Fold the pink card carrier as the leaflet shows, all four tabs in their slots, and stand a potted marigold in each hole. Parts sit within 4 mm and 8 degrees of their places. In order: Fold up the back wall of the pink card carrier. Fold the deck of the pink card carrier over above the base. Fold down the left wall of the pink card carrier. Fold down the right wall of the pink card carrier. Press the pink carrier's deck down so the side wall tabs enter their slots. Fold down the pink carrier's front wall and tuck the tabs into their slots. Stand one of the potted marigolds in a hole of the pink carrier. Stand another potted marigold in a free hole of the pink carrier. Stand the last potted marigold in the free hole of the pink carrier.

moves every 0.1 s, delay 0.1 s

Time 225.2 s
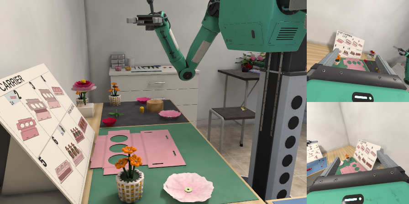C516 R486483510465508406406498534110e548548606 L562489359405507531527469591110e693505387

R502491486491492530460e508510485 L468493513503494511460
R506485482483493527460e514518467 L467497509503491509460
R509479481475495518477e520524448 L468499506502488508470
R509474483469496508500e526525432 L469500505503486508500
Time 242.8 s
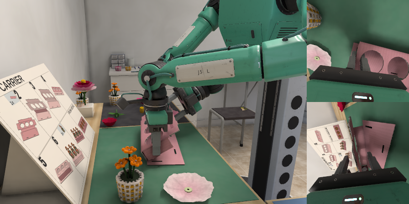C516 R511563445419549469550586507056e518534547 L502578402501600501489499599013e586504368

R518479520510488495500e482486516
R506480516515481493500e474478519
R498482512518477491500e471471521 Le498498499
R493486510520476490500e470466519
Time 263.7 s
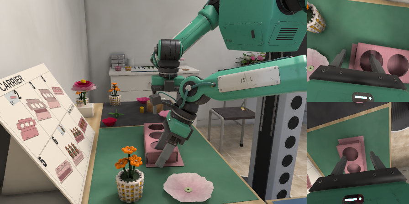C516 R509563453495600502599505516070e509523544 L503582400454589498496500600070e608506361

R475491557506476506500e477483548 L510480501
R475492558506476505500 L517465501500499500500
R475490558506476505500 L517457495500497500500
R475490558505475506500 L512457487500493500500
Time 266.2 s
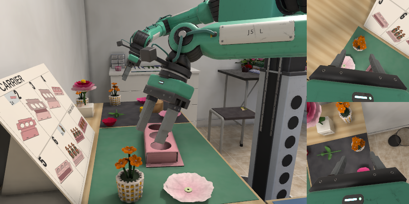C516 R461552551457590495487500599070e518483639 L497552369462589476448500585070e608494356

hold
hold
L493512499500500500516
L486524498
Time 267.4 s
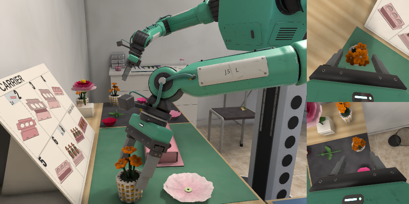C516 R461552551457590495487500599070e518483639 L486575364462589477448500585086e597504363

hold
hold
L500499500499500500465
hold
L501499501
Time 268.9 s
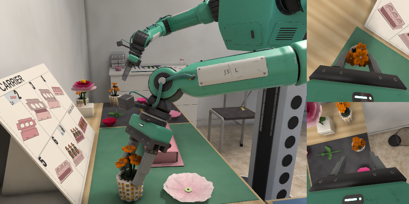C516 R461552551457590495487500599070e518483639 L486572364462589476448501585056e598503362

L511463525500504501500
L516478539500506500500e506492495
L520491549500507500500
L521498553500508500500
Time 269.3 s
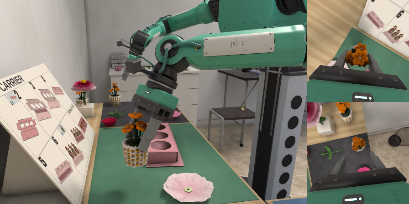C516 R461551551457590495487500599070e518483639 L492557377460589478453500588057e602498359

L522499552500508500500
L522499552500508500500
L522502551501508499500
L516510537501506500500
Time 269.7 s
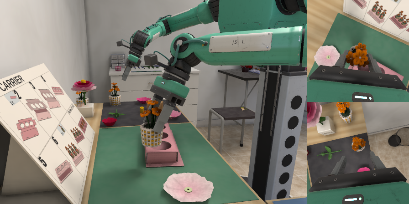C516 R461552551457590495487500599070e518483639 L501557400457589483464501593056e603501360

L509517522500503500500
L504513510
hold
hold
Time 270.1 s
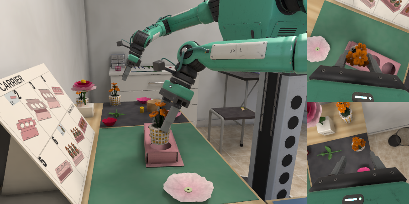C516 R461552551457590495487500599070e518483638 L504562409457589485468500595056e602504361

hold
L501499500
L501501500
L502506500
L502511501
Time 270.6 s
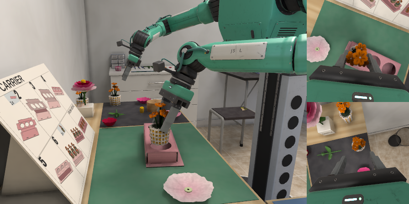C516 R461552551457590495487500599070e518483639 L504562409457589485468500595056e602504361

L502513501
L501513501
L501513500
L501514500
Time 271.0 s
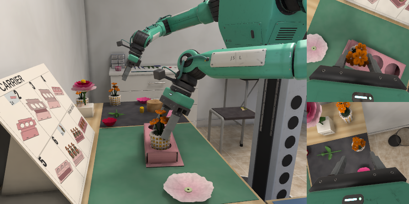C516 R461552551457590495487500599070e518483639 L504569409457589485468500595056e603507362

L501513501
L502512500
L502507500
hold
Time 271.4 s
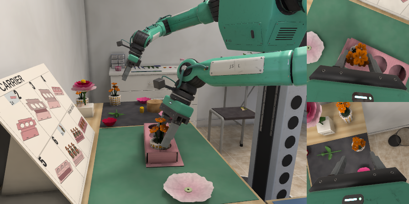C516 R461552551457590495487500599070e518483639 L504573409457589485468500595056e603508363

hold
R492512499500500500516 L501502500501500499530
R484524498 L501499501
R482529498e491509488 L501497501
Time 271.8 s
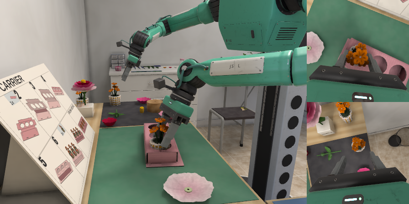C516 R459554551457590495487500599074e517484638 L505574409457589485468501595062e602508363

R484529499 L501495501
R486528499 L503494501
R488528498 L505490501
R489523498 L511477503
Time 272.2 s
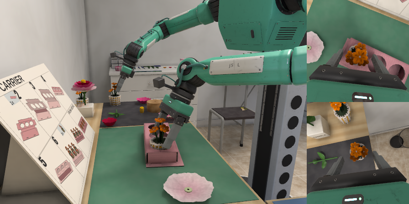C516 R451569550458590495487500599086e513490631 L505572410457589485468500595086e603507363

R492518499 L518463506
R497509499 L521457507
R500502500 L523459504
L527468489501495499500
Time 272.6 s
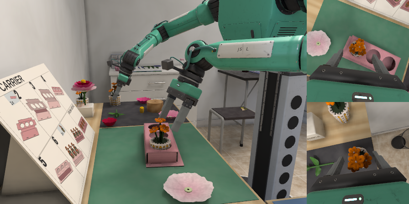C516 R448576549457590494487500599086e512493629 L511559412457589485468500595086e606502360

L532479473501490498500
R501498500 L534489461501488498500
L536496454501487498500
L536498452501486498500
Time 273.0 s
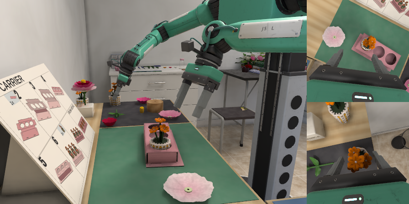C516 R448576550457590494487500599086e512493629 L526549399462590481455500589086e624490353

L533498457501486498500
L521499473501491498500
L507499491
hold
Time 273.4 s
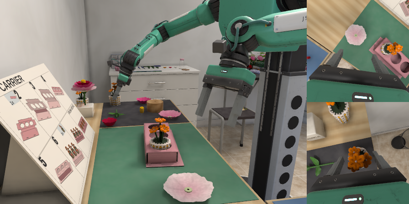C516 R448575550457590495487500599086e512493629 L537548384468592477441500581086e635483352

hold
R501499500500500500465
hold
hold
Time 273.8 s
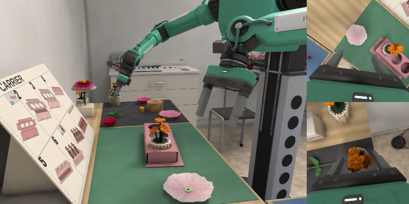C516 R448575549457590495487500599068e512493629 L537548384468592477441500581086e635483352

hold
hold
hold
R501478501
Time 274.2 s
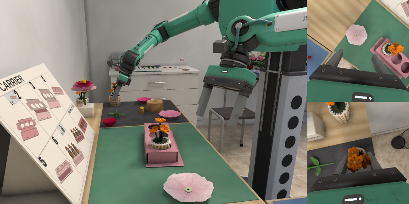C516 R448575549457590495487500599057e512493629 L537548384468592476441500581086e635483352

R502458498499499500500
R507455485499496501500
R514467470500494500500
R519482456501491500500
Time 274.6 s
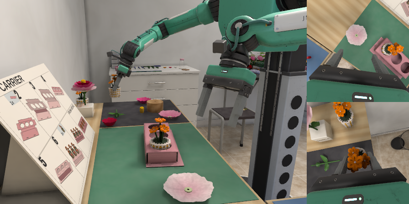C516 R450561545457590492483501599057e511488630 L537548384468592476441500581086e635483352

R523493446500489500500
R525498442500488500500e479510467
R526498443500488500500e479509464
R526498443499488500500e481509462
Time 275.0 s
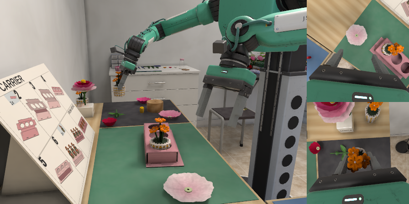C516 R459558522459590486467500594057e502492616 L537549384468592477441500581086e635484352

R526498444499488500500
R525498444500488500500
R525499445500488500500
R526498444499488500500
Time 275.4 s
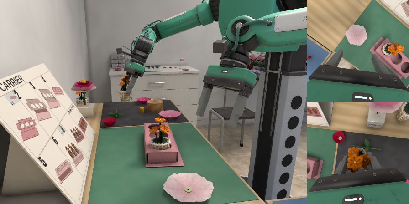C516 R470558497463590479451500587057e496496598 L537548384468592476441500581086e635483352

R526498444499488501500
R525498445500488501500
R525498445500488500500
R526498445499488500500
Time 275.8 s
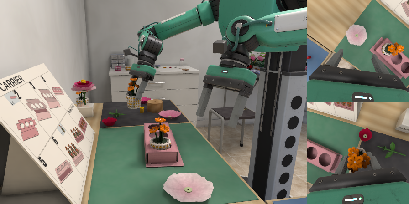C516 R481557472467590473436500576057e492499576 L537548384468592477441500581086e635483352

R526498445499488500500
R526498445500488500500
R526498445500488500500
R526498445499488500500
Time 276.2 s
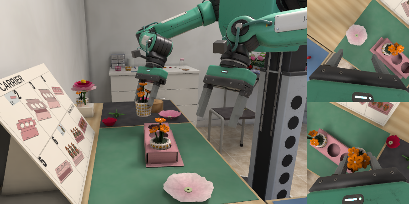C516 R492557447473590467423500563057e493500553 L537548384468592477441500581086e635483352

R525500448499489500500
R519509463499492500500
R512516477499495500500
R505512492
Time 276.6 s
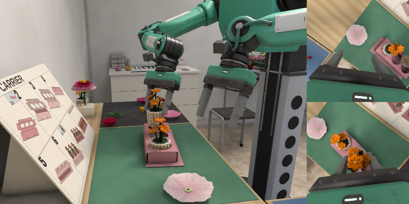C516 R501559428478590464415500552057e497500539 L537549384468592477441500581086e634483352

R502503499500499500500
R500499502
hold
hold
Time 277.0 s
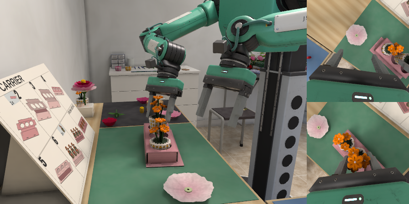C516 R502563425478590463414500550057e498502537 L537548384468592477441500581086e634483352

hold
hold
R501498503
hold
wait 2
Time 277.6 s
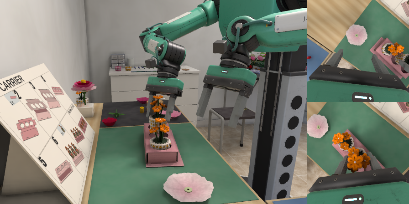C516 R502563426478590463414500551057e498502537 L537548384468592477441500581086e634483352

R501505501
R501512502
R501514502
R501513501
